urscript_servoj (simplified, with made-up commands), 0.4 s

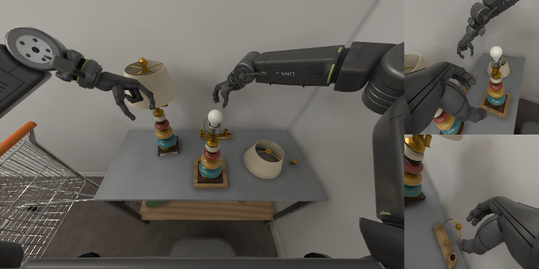R joints 117 27 -123 85 -78 39 -155, 622 -77 315, -1 0 -100, 86 51 -1, 35, tips 13 16 104, 20 63 105, 5 63 105, -9 33 55, -18 33 50. L joints 88 66 -63 113 118 -71 17, 430 166 425, -32 -36 -88, -75 67 -1, 47, tips 12 -9 105, 20 -69 105, 5 -69 105, -8 -34 55, -18 -32 50. Torso joints 729. Base. Head 0 48. Camera 133 1 657, 67 0 -74, 0 -100 0
right: servoj([2.0363, 0.4736, -2.1459, 1.4796, -1.3698, 0.6829, -2.7099])
right: rq_move(145)
right: set_thumb([0.013, 0.016, 0.104])
right: set_index([0.020, 0.063, 0.105])
right: set_middle([0.005, 0.063, 0.105])
right: set_ring([-0.009, 0.033, 0.055])
right: set_little([-0.018, 0.033, 0.050])
left: servoj([1.5322, 1.1571, -1.1033, 1.9686, 2.0672, -1.2441, 0.2943])
left: rq_move(106)
left: set_thumb([0.012, -0.009, 0.105])
left: set_index([0.020, -0.069, 0.105])
left: set_middle([0.005, -0.069, 0.105])
left: set_ring([-0.008, -0.034, 0.055])
left: set_little([-0.018, -0.032, 0.050])
set_torso([0.729])
set_base([0.000, 0.000, 0.0000])
set_head([0.0009, 0.8361])

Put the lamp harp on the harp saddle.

right: servoj([1.7697, 0.3762, -2.1054, 1.1643, -1.4122, 0.6093, -2.8066])
right: rq_move(146)
right: set_thumb([0.012, 0.015, 0.105])
right: set_index([0.020, 0.062, 0.105])
right: set_middle([0.005, 0.062, 0.105])
right: set_ring([-0.009, 0.034, 0.055])
right: set_little([-0.018, 0.033, 0.051])
left: servoj([1.5327, 1.1577, -1.1025, 1.9693, 2.0689, -1.2447, 0.2948])
left: rq_move(105)
left: set_index([0.020, -0.068, 0.105])
left: set_middle([0.005, -0.068, 0.105])
set_base([0.000, 0.000, -0.0005])
